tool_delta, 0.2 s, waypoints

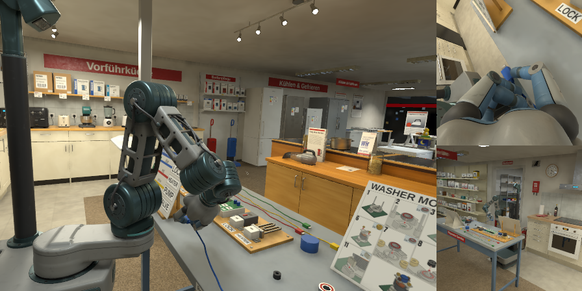R -73 346 736, -37 69 62, 36 72 -59, 0, tips 0 21 129, 16 0 155, 0 -19 96, -17 0 155. Base. Camera 467, 1 15 99, 100 -5 0

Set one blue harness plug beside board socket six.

R497448513501500500500t500508492i481500489m500495502r519500489
